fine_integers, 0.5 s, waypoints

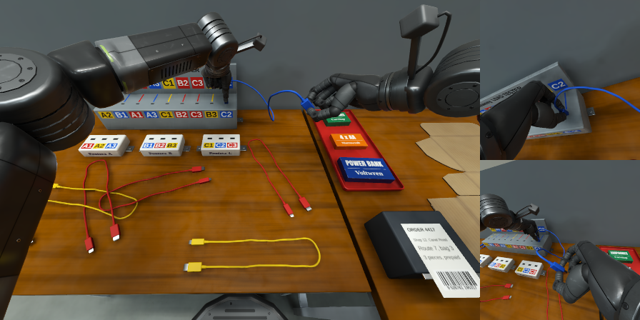R 535 -144 190, 4 71 -70, 100 -5 1, 0, tips 18 35 106, 19 55 107, 7 45 63, -10 43 56, -22 42 51. L 735 45 112, 6 -8 -99, -96 -28 -3, 0, tips 12 -38 125, 16 -56 126, 7 -45 63, -10 -43 56, -22 -42 51. Base. Head 0 36. Camera 203 -2 422, 64 0 -77, 0 -100 0
53482,-14402,19045,-18049,-17236,-7594,0,1754,3522,10623,1880,5516,10748,665,4466,6304,-1026,4279,5610,-2188,4172,5070,73500,4534,11222,24864,-18601,1521,0,1227,-3828,12499,1586,-5648,12623,653,-4460,6293,-993,-4344,5590,-2234,-4152,5058,0,0,0,-3,6269

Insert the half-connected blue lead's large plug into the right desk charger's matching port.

53438,-14493,18960,-18048,-17233,-7595,0,1855,4444,10201,2077,4543,10147,666,4474,6306,-1063,4228,5591,-2069,3995,5209,73472,4629,11184,24871,-18600,1543,191,1246,-3467,12443,1559,-6004,12579,651,-4463,6287,-1001,-4357,5580,-2207,-4154,5047,0,16,-1,-30,6266
